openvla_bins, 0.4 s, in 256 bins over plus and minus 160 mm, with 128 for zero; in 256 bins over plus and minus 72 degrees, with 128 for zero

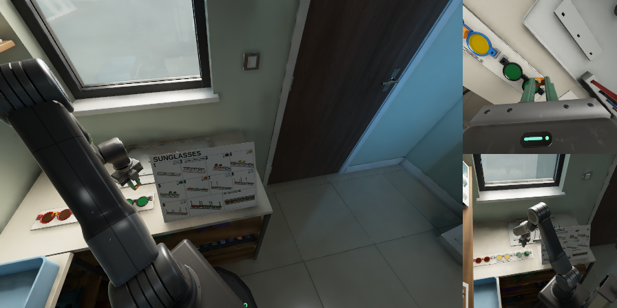R -434 143 843, 0 71 71, 48 -62 62, 19. Base. Head -46 45. Camera 777, 0 -70 -71

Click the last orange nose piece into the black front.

122 154 114 128 84 84 0 128 128 128 128 128
